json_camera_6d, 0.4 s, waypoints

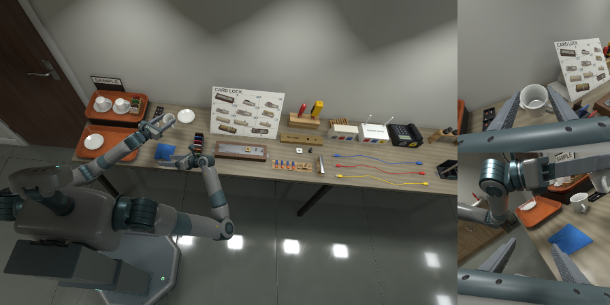R -343 43 1464, -89 -2 45, 43 -34 84, 86. L -342 -193 1515, 53 -54 66, 84 44 -32, 64. Base. Camera 1427, 6 -49 -87
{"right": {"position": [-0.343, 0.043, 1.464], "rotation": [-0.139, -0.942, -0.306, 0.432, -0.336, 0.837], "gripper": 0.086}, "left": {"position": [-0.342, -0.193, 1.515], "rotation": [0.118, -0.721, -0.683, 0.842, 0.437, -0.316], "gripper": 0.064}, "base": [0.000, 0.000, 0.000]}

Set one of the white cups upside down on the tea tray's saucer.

{"right": {"position": [-0.380, -0.035, 1.436], "rotation": [0.149, -0.989, 0.014, 0.170, 0.040, 0.985], "gripper": 0.086}, "left": {"position": [-0.459, -0.202, 1.390], "rotation": [-0.272, -0.502, -0.821, 0.846, 0.282, -0.453], "gripper": 0.054}, "base": [0.000, 0.000, 0.000]}
